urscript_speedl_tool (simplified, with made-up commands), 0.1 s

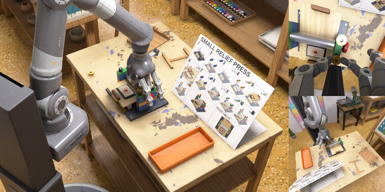R -20 1156 1200, 0 100 0, 67 0 -74, 21, tips 0 -25 175, 30 95 176, 0 20 177, -30 94 176. Base. Camera 1305, 0 71 71, 100 0 0

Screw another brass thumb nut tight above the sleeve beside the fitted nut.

speedl(in_tool([-0.006, -0.003, -0.004, 0.01, -0.02, 1.97]), a=5)
rq_move(244)
set_thumb([0.000, 0.000, 0.000])
set_index([0.000, 0.000, 0.000])
set_middle([0.000, 0.000, 0.000])
set_ring([0.000, 0.000, 0.000])
set_base([0.000, 0.000, 0.00])
